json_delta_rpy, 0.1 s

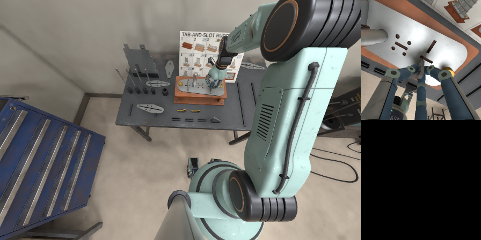R 511 42 890, -3 5 -100, -1 -100 -5, 3, tips 0 -13 147, 6 5 146, -6 5 146. Base. Camera 29 213 1500, 37 2 -93, 5 -100 0

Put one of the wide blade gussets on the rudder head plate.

{"arm": {"position": {"x": 0.3, "y": 0.2, "z": -2.3}, "rotation": {"roll": 0.0, "pitch": 0.2, "yaw": 0.0}, "grip": 0.00}}
